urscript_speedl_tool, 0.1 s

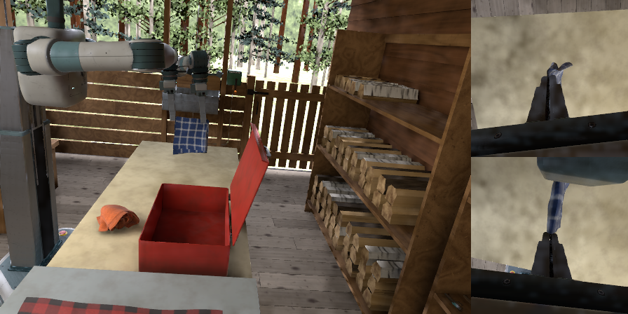R -241 363 1477, 10 99 2, 13 1 -99, 2. L -108 364 1493, 13 99 2, 13 0 -99, 3. Base. Camera 1386, 3 33 94, 100 -9 0

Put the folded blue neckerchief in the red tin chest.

speedl(in_tool([0.166, 0.046, -0.099, -0.01, 0.09, 0.00]), a=5) # right
rq_move(255) # right
speedl(in_tool([0.178, 0.040, -0.084, 0.03, 0.04, -0.03]), a=5) # left
rq_move(255) # left
set_base([0.000, 0.000, 0.00])
